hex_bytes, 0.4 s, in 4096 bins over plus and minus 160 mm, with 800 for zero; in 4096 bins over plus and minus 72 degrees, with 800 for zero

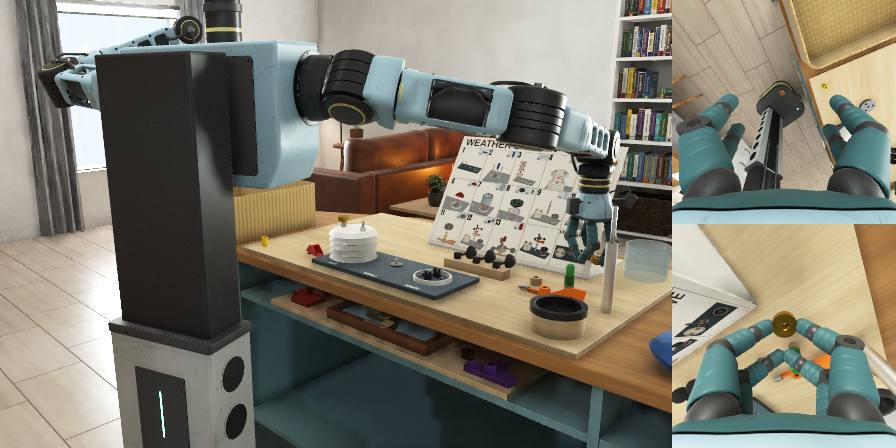R 497 356 1155, 0 100 0, 19 0 -98, 19, tips 18 -17 130, 19 18 131, -19 6 127, -19 -5 127. L -354 104 1515, 0 100 0, 94 0 33, 94, tips 19 55 131, 19 -55 131, -19 -55 131, -19 55 131. Base. Camera 1292, 0 23 97, 100 2 0

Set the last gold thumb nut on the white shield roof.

6874334CF8067F83D1F648007E181180084A82880084D82E8007C782C8067FF803800800800271800800800800800800800800800800800800800800800
